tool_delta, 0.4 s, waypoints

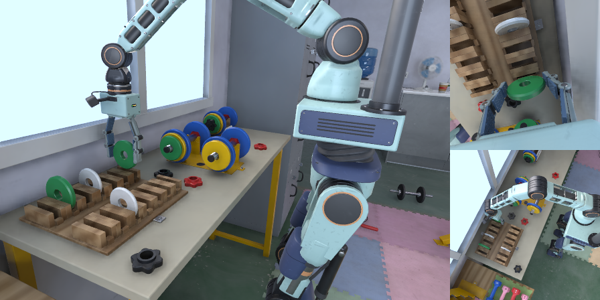R -289 292 798, 0 100 0, -91 0 41, 89. Base. Camera 377, 2 31 95, 100 -5 0

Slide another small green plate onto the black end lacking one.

R462436480500500500488 B500500500
